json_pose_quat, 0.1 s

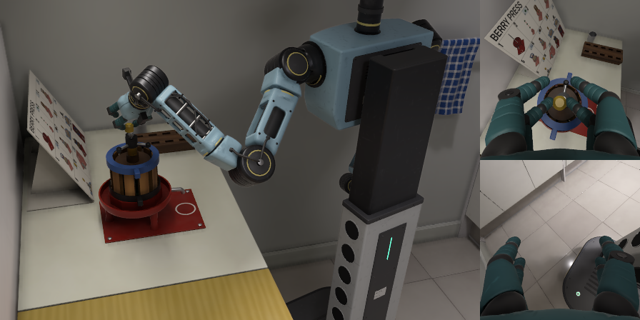R 43 -235 602, -51 -47 -72, -56 82 -13, 112, tips 19 -66 131, 19 66 131, -19 66 131, -19 -66 131. L 260 603 1140, 70 1 -71, 2 -100 0, 29, tips 19 23 131, 19 -23 131, -19 -17 131, -19 16 131. Base. Camera -1047 1082 1857, 72 -46 -52, -52 -85 3
{"right": {"position": [0.043, -0.235, 0.602], "rotation": [0.336, 0.251, -0.892, 0.168], "gripper": 0.112, "thumb": [0.019, -0.066, 0.131], "index": [0.019, 0.066, 0.131], "middle": [-0.019, 0.066, 0.131], "ring": [-0.019, -0.066, 0.131]}, "left": {"position": [0.260, 0.603, 1.140], "rotation": [0.003, -0.925, -0.008, -0.379], "gripper": 0.029, "thumb": [0.019, 0.023, 0.131], "index": [0.019, -0.023, 0.131], "middle": [-0.019, -0.017, 0.131], "ring": [-0.019, 0.016, 0.131]}, "base": [0.000, 0.000, 0.000]}

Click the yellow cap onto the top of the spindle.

{"left": {"position": [0.269, 0.596, 1.138], "rotation": [0.002, -0.923, -0.002, -0.384], "middle": [-0.019, -0.001, 0.125], "ring": [-0.019, 0.001, 0.124]}}
